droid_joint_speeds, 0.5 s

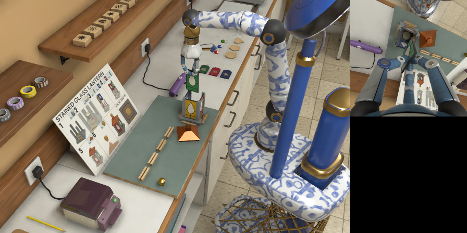R joints -21 8 -4 92 1 82 -88, 441 121 279, -4 -1 -100, -26 97 0, 0, tips 0 -8 146, 5 5 145, -4 5 146. Torso joints 527. Base. Camera -512 1144 1230, 54 -53 -65, -69 -72 0

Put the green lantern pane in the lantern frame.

[0.14, 0.02, -0.05, 0.08, 0.00, -0.09, -0.45, 0.63, 0.000, 0.000, 0.000, 0.000, 0.000, 0.000, 0.000, 0.000, 0.000, 0.000, 0.000, 0.000, 0.000]
